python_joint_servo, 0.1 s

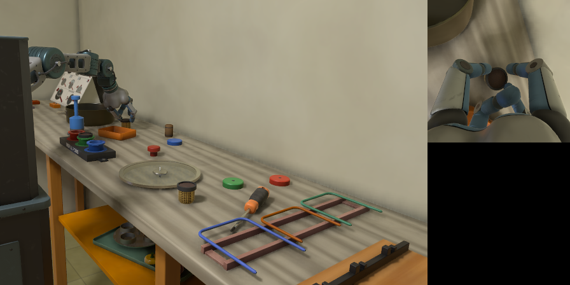R joints 25 32 58 44 4 43 92, 566 -645 51, 26 -50 -82, -89 -47 0, 42, tips 0 -33 158, 33 0 157, 0 28 158, 24 0 98. Torso joints 536. Base. Camera -947 62 370, 76 -60 -24, -61 -79 4
arm.servo_j([0.431, 0.556, 1.021, 0.772, 0.076, 0.748, 1.601])
arm.gripper.move(0.042)
arm.move_thumb(0.000, -0.033, 0.158)
arm.move_index(0.033, 0.000, 0.157)
arm.move_middle(0.000, 0.028, 0.158)
arm.move_ring(0.024, 0.000, 0.098)
torso.move(0.536)
base.move(0.000, 0.000, 0.000)

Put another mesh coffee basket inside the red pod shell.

arm.servo_j([0.433, 0.554, 1.021, 0.770, 0.077, 0.750, 1.601])
arm.gripper.move(0.027)
arm.move_thumb(0.000, -0.023, 0.155)
arm.move_index(0.033, 0.000, 0.158)
arm.move_middle(0.000, 0.018, 0.154)
arm.move_ring(0.023, 0.000, 0.098)
